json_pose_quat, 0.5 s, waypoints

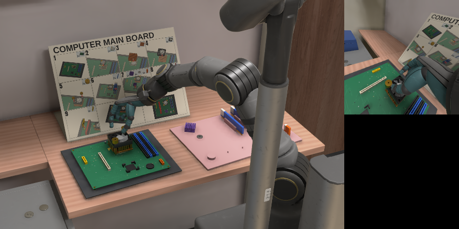R 500 281 969, -23 44 -87, 89 46 0, 21, tips 12 16 104, 13 62 105, 5 37 62. Base. Camera -779 674 1831, 78 -34 -52, -40 -92 1
{"arm": {"position": [0.500, 0.281, 0.969], "rotation": [0.220, -0.502, -0.825, -0.134], "gripper": 0.021, "thumb": [0.012, 0.016, 0.104], "index": [0.013, 0.062, 0.105], "middle": [0.005, 0.037, 0.062]}, "base": [0.000, 0.000, 0.000]}

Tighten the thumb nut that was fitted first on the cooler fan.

{"arm": {"position": [0.486, 0.295, 0.962], "rotation": [0.249, -0.240, -0.936, -0.064], "middle": [0.005, 0.037, 0.061]}}
